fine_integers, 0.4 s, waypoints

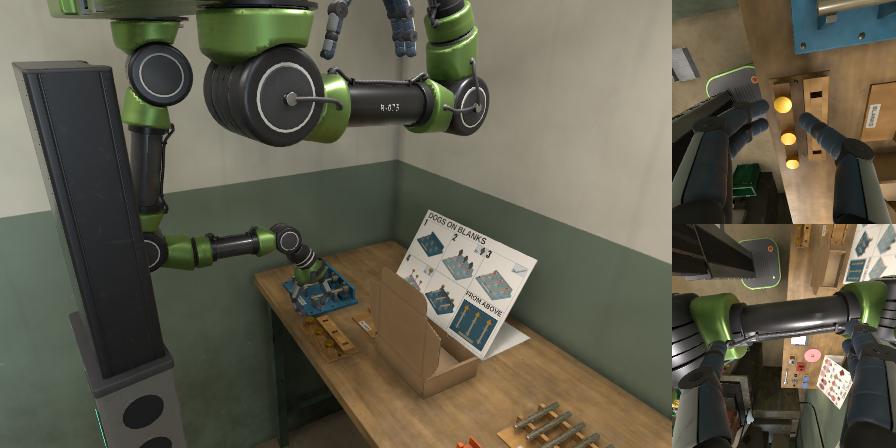R 261 -219 1630, 0 0 -100, 100 0 0, 126, tips 0 -75 146, 12 74 147, -12 74 147. L 388 153 935, -3 1 -100, 92 -38 -3, 33, tips 0 25 146, 12 -25 147, -12 -24 147. Base. Camera -189 -737 1642, 55 74 -39, 80 -60 0
26090,-21930,163029,22218,22209,19,12610,0,-7484,14559,1151,7362,14675,-1151,7362,14675,38798,15324,93480,-25895,-17334,213,3283,0,2543,14585,1152,-2452,14716,-1151,-2448,14682,0,0,0

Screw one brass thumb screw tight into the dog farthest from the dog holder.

26105,-21927,163026,22222,22213,28,12610,0,-7483,14560,1151,7360,14675,-1151,7360,14675,38796,15340,89602,-25891,-17333,214,3285,0,2617,14587,1152,-2462,14710,-1152,-2458,14677,3,-12,-2
